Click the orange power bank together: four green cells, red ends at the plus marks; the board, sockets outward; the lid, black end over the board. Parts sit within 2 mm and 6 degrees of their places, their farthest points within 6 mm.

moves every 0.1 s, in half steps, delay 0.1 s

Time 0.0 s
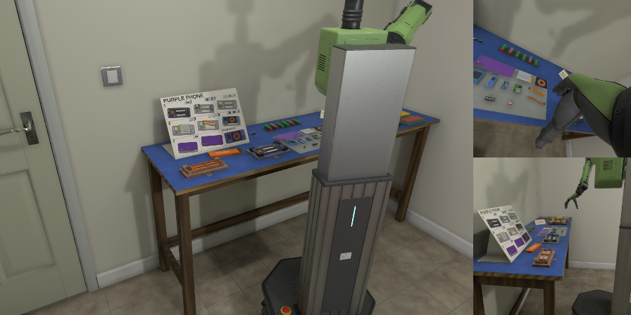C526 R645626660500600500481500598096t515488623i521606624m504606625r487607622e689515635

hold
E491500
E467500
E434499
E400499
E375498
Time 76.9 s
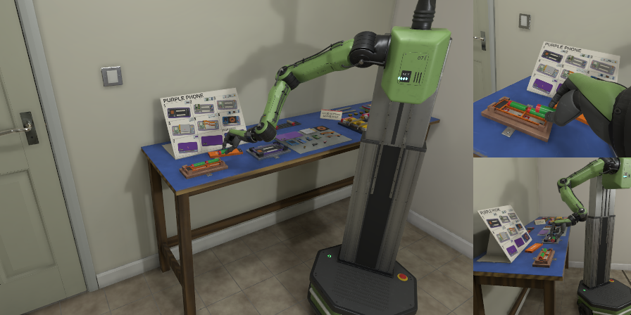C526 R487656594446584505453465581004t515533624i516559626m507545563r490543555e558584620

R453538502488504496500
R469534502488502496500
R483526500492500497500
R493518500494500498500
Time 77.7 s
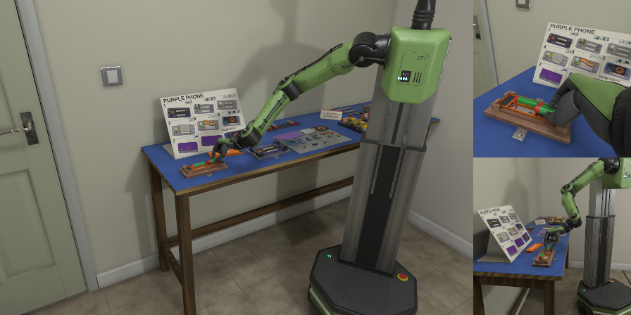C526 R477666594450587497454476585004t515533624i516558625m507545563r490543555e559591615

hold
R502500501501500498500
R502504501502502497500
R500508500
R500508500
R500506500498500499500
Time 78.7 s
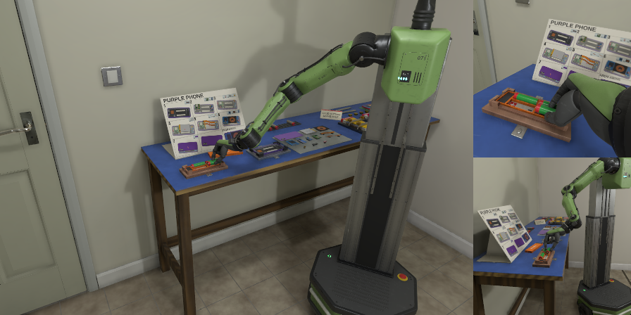C526 R477668594452588498454477586005t515532624i516559626m507545563r490543555e560593614

Rt500497500i500503500
Rt500497500i500505500m500500501r500500501
Rt500498500i499504500m500498504r500499505
Rm499499507r500499506
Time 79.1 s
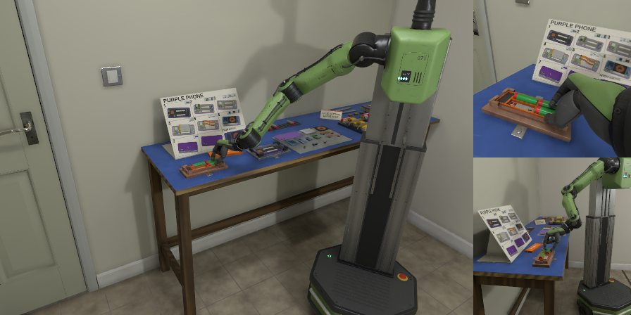C526 R477668594452588498454477586010t515529624i516563625m507544564r490543557e560593614

Rt500504500i500495500m499499510r500498509
R504496498t500505500
R506490495i501494500
R506488492502500501500t500504500i501494500
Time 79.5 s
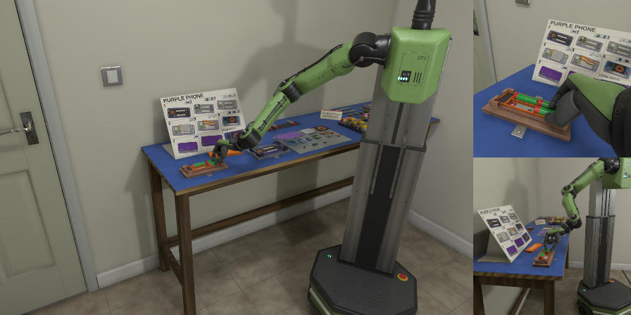C526 R478667594451587498454476585003t515533624i516559626m506543574r490541565e560593614

R504490491t500504500i501495500
Ri501494500
Rt500504500i500495499
Rt500504500
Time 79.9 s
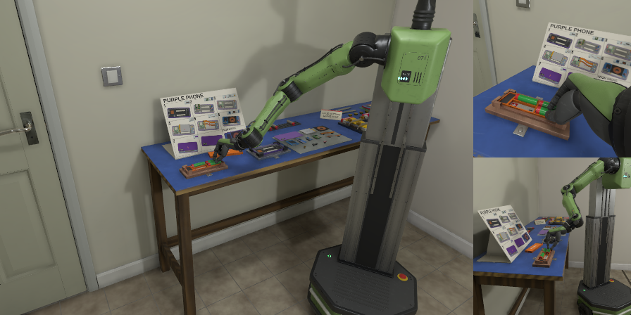C526 R479666592451587499454475585000t515537624i517553626m506543574r490541566e559592614

Rt500504500
Rt500505500i500499500
Rt500502499
Rt500506498i501493498m500500498r500500499
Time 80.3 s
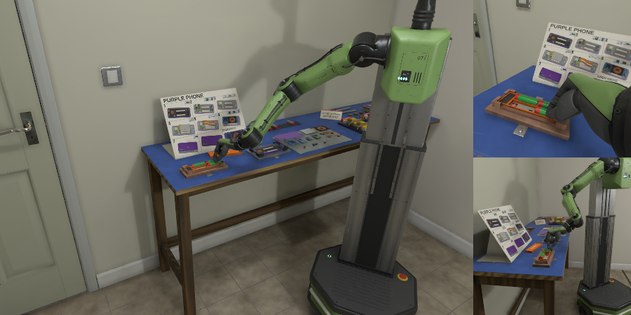C526 R479666592451587499454475585000t515540625i516553626m506543574r490541566e559592614

R500502500m500500497r500500497
R499506502498500499500t500505499i501494498m500500497
R499512502497500498500m500500497r500500497
R499516502497500498500m500500497r500500497
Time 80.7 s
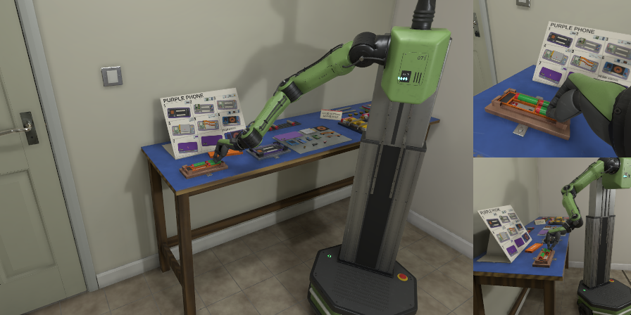C526 R478667593452588498454476586000t515540625i517551625m506543571r490541563e560593614

R496518502497500498500r500501498
R496524502495500496500
R495528504i501496499
R495532504496498495500t501504498
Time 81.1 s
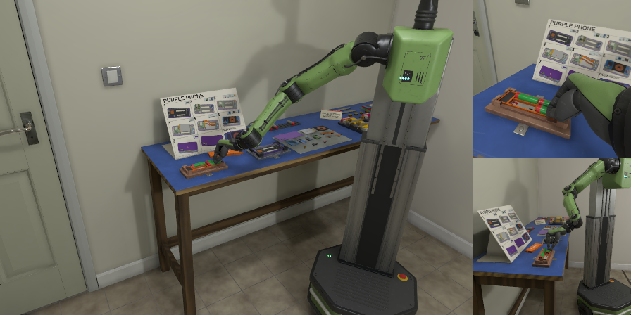C526 R478668593451587497454478586000t515540625i517551625m506543569r490541561e560594613

R493532502496498495500
Rt500504498i500498499
Rt500505499m500500501r500500501
Rt500504499
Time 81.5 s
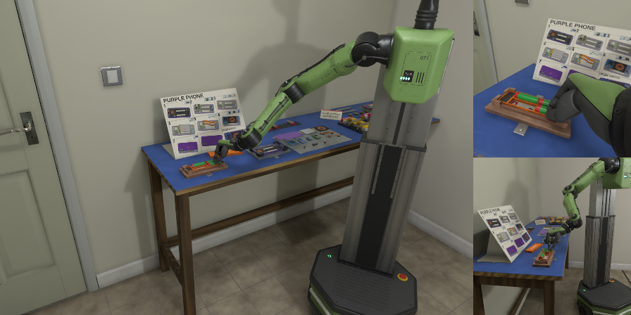C526 R478668593452587496454478586000t515539624i518549625m506543569r490542561e560594613

Ri499500500m500500502r500499502
Rt500504499i500501500m500500502r500499502
Ri500501500m500500502r500499502
Ri500501500m500500502
Rr500500501
Rr500500501
Rm500500501
hold
Rt500504499
Ri500502501
R494528501t500502499i500503501
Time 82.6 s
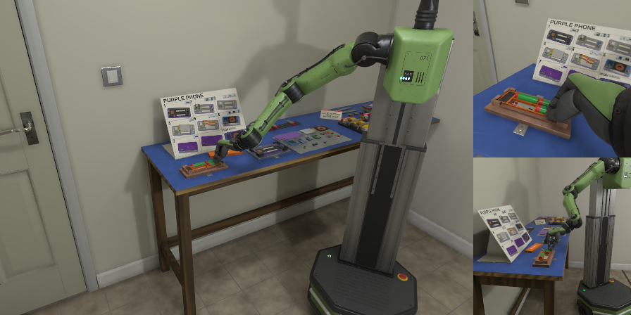C526 R478668593451587496454478586000t515538625i518549625m506543573r490540564e560594613

R494522501498500496500t500496500i499510502r500500501
R493518502498500499500t500487499i498517501m500500501
R492516504t500484500i498521501r500500501
Ri497524499r500500501
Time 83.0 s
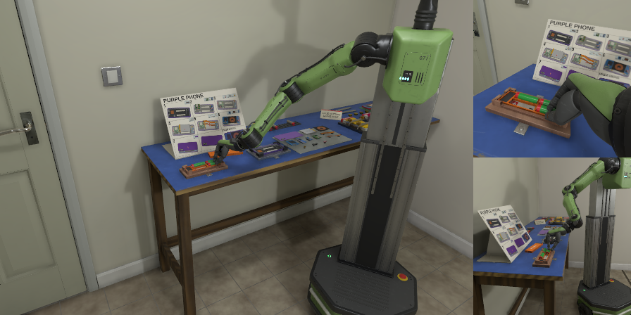C526 R478668592451587496454478586006t515528624i517555625m506543574r490540565e560594614

R492516504t500494500i497522499
Ri498511500
R500502503
R499500504
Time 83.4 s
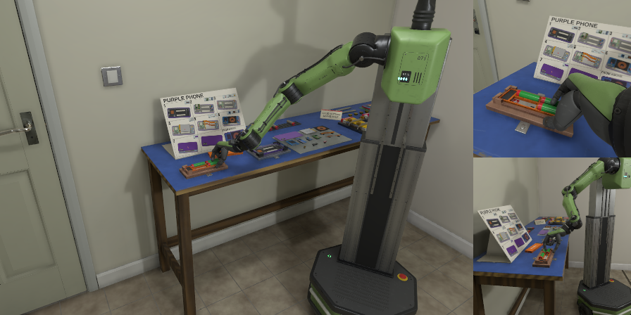C526 R478669592452588495453479586019t515523624i515569624m506543574r490540566e560594613

R498488506t500501500e500486500
R498470506i499508502e500468500
R498454506e499454502
R502450501i500499500e500452500
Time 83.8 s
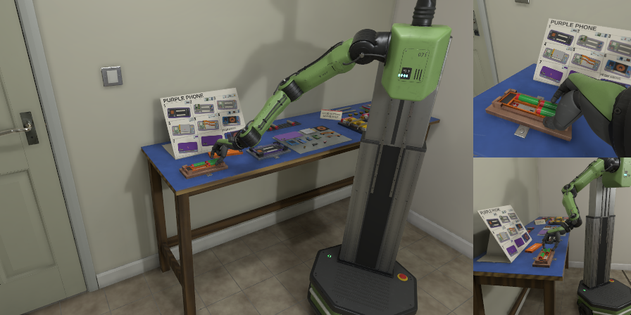C526 R477666593452588496454479586021t515523624i515575626m506543574r490540566e560591613

R503456500i500496500e501456498
R501472498i500495500e501472498
Ri500497500e501488498
hold
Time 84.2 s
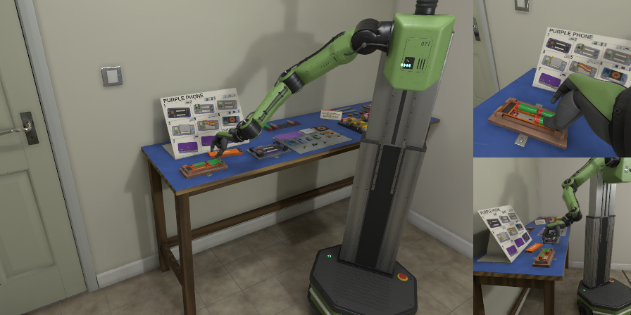C526 R478658593452588496454479586020t515523624i515573626m506543574r490540566e560583613

hold
hold
hold
R498496499505490496500
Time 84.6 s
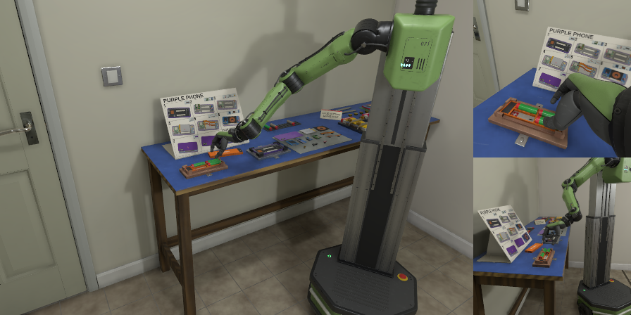C526 R477658593452588496454479586019t515523624i515572626m506543574r490540566e560583613

R497492498510480493500
R497490498516474492500
R495488496518470489500
R496488495520468490500
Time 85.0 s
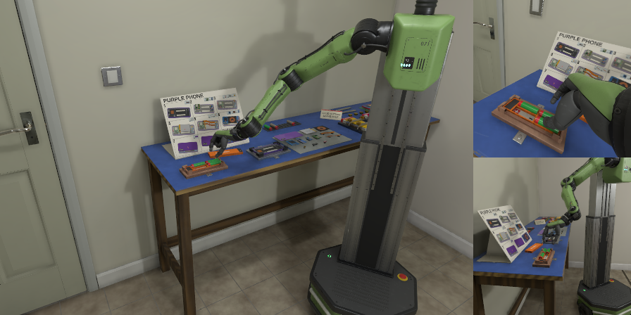C526 R477657593457590497441475577019t515523624i515572626m506543574r490540566e559580615

R498488493520466490500
R498490493520466490500
R498490493520466490500
R500490493520468490500
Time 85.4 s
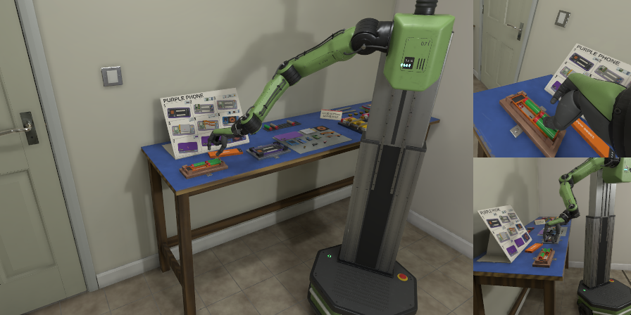C526 R477655591464593500423470556019t515523624i515572626m506543574r490540566e557575618

R503490490522468491500
R503492490522468491500
R503492490522466491500
R504492488520466490500
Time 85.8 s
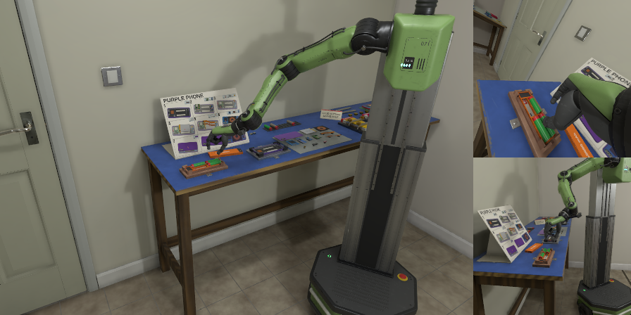C526 R477653590470595508409469529019t515523624i515572626m506543574r490540566e555568620

R506494489522468491500
R507494488522468491500
R507494488522468491500
R507494488520468493500
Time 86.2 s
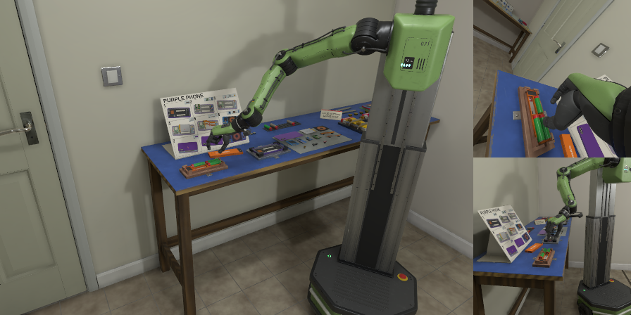C526 R478651588472595515404471505019t515523624i515572626m506543574r490540566e553565621

R510496487520468493500
R510496487522466491500
R511496488520466493500
R512496487520468493500
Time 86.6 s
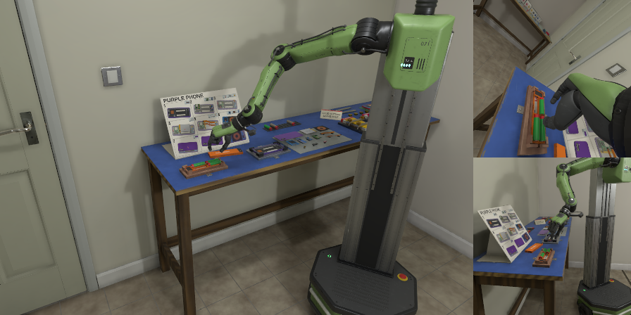C526 R480651586473594523405478479019t515523624i515572626m506543574r490540566e551559621

R514498485520468493500
R514500485520466493500
R514498488520466493500
R516498489522466494500
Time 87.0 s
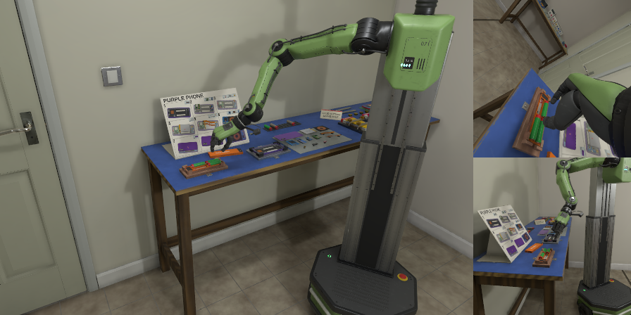C526 R483650583471591531413489451019t515523624i515572626m506543574r490540566e548553619

R515498486522466494500
R517500488519466494500
R517500488519468494500
R517500488519466494500
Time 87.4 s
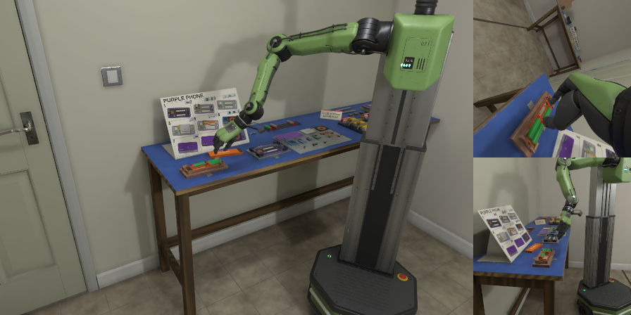C526 R485650581467587536425499433019t515523624i515572626m506543574r490540566e546550617

R518500486519466494500
R520502487519466494500
R520502487519466494500
R518502489519466494500
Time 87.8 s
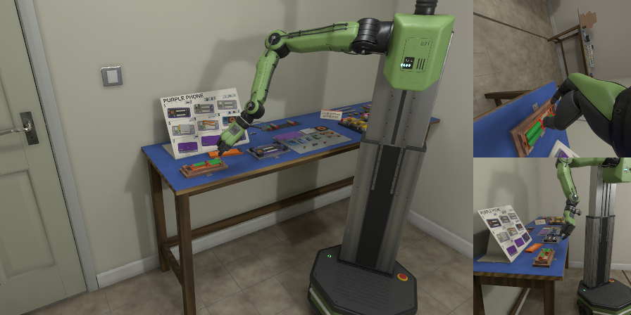C526 R489650578461583540446514417019t515523624i515572626m506543574r490540566e543545614

R518502489519464494500
R520502487519464494500
R521502488518466496500
R521504488518466496500
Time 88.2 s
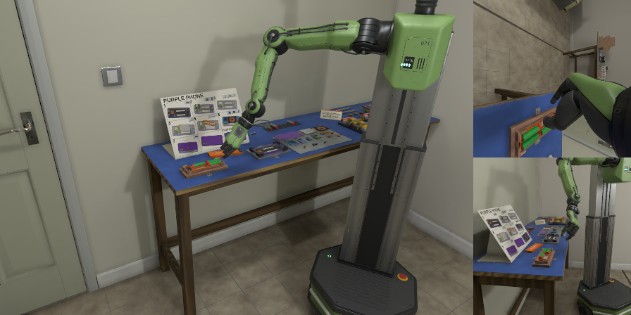C526 R492650575454579540467526409019t515523624i515572626m506543574r490540566e541542611

R521504488516466495500
R518504489516468495500
R514504491514476495500
R509502494507486498500
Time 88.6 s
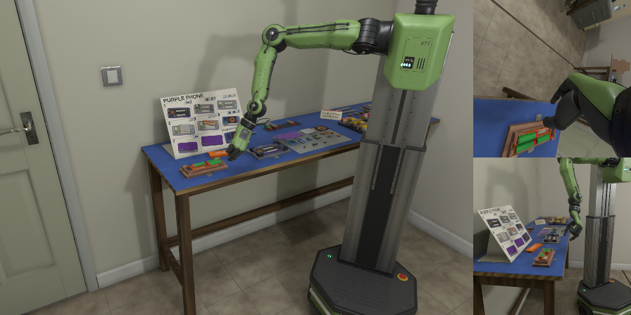C526 R496651573447576538490539408019t515523624i515572626m506543574r490540566e538538605

hold
hold
hold
B497500497
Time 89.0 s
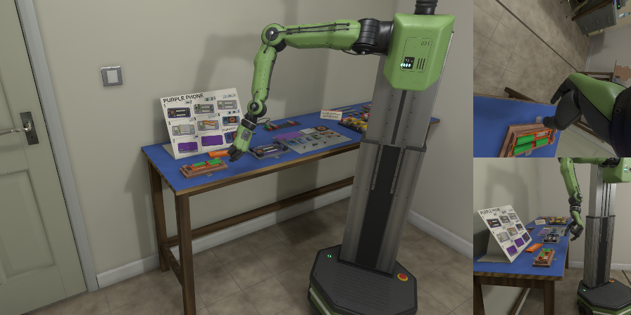C526 R497651573446576537493539408019t515523624i515572626m506543574r490540566e538538605

B489500488
B476501474
R501498508 B463501459
B451502447
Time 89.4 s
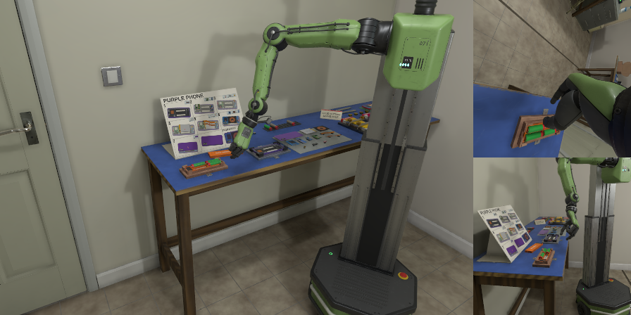C526 R500652590449576541487540409019t515523624i515572626m506543574r490540566e544538621

R505496511 B442503438
R504498505 B437504431
R504498502 B434504429
B433504428
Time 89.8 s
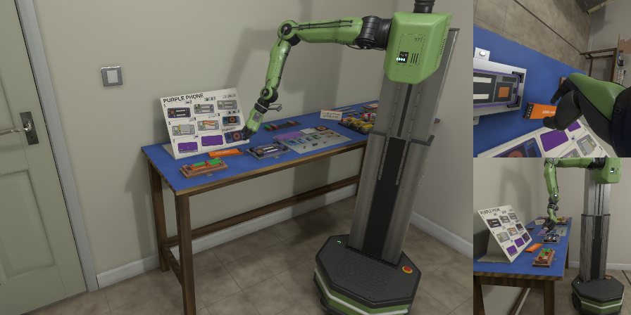C526 R516652637457576548472539412019t515523624i515572626m506543574r490540566e561538653

B434504431
B439504434
B447503443
B457502454
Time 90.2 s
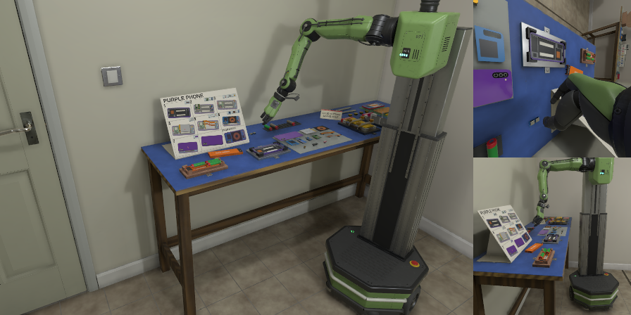C526 R545652688467576555455539420019t515523624i515572626m506543574r490540566e592539696

R496498491 B468502468
B481501480
hold
R495500493
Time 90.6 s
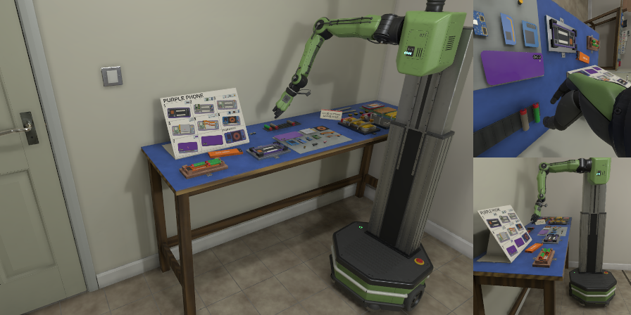C526 R561651708471576558449539423019t515523624i515572626m506543574r490540566e613539715

hold
hold
hold
R499498510495508505500 B500500500
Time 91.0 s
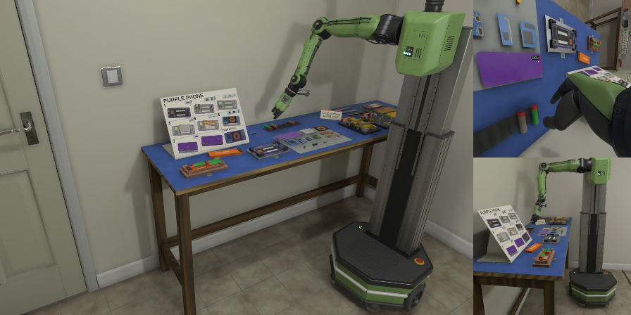C526 R559651706471576558449539424019t515523624i515572626m506543574r490540566e612538714

R490500517488516511500
R483504522484522514500
R479506523484526516500
R475506523483528520500
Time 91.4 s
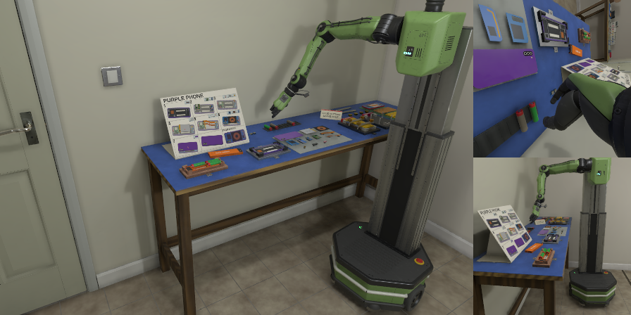C526 R556652710473579555435527429019t515523624i515572626m506543574r490540566e620545720

R469508522483528520500
R465508519483528520500
R459510517485528520500
R462512511487526518500
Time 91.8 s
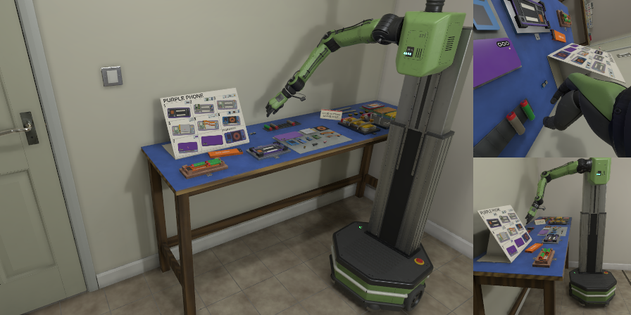C526 R550653714473581551421512440019t515523624i515572626m506543574r490540566e627555722

R469512506490522515500
R480506501
R490502501499504504500
hold
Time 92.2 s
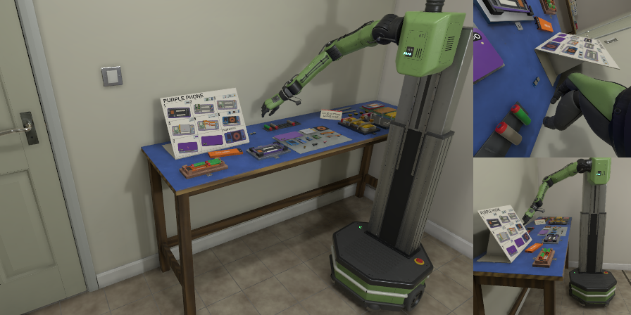C526 R545655715472582550414502450019t515523624i515572626m506543574r490540566e632566720

hold
hold
R507516505
R515536510498500498500
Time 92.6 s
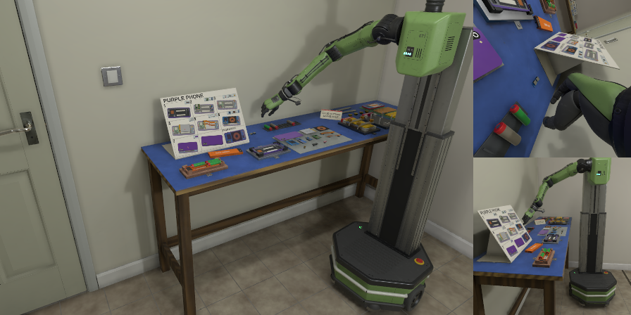C526 R545656715472582550414502450019t515523624i515572626m506543574r490540566e632568719

R521552511
R517554506
R514546504
R508532501
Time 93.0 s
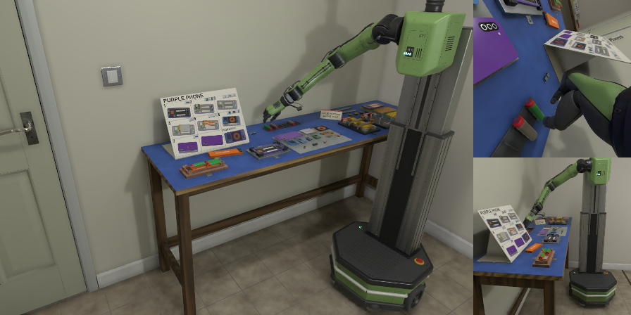C526 R549667717473583550414502450019t515523624i515572626m506543574r490540566e637578715

R504516501
hold
hold
hold
hold
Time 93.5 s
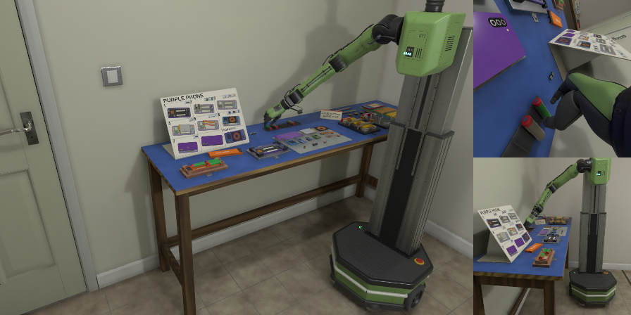C526 R549669717473583550414502450019t515523624i515572626m506543574r490540566e637580714

R500506498
R502514498t500503500i500495500
R502520500t500504500
R500520500t500504500i500494500
R500514498t500504500i500494500
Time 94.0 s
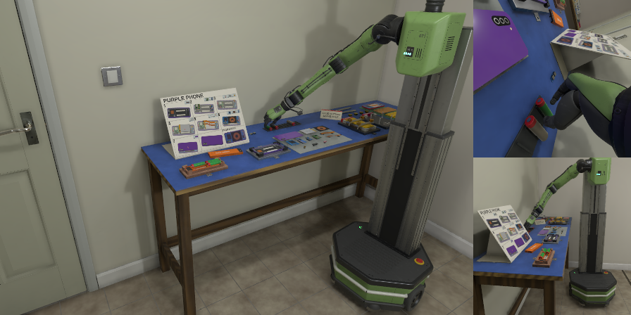C526 R550671717473583550414502450016t515525624i515569626m506543574r490540566e638583713

R500510498t500504500i500494500
Rt500504500i501494500
Rt500504500i501494500
Rt500504500i500499499
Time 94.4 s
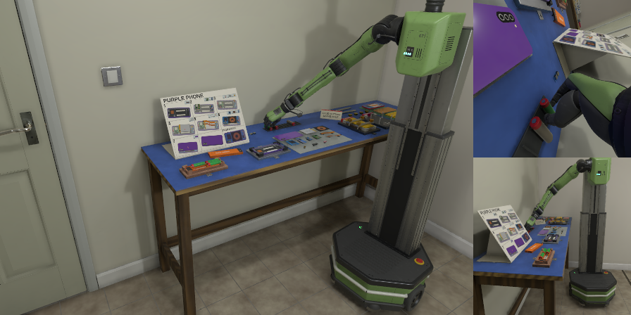C526 R549674717473582550414502450007t515531624i515562626m506543574r490540566e638585711

Rt500504500i500500499
Rt500503499i501493498
Rt500506498i502488497m500500498r500500498
Rt500510496i502484495m500500497r500500497
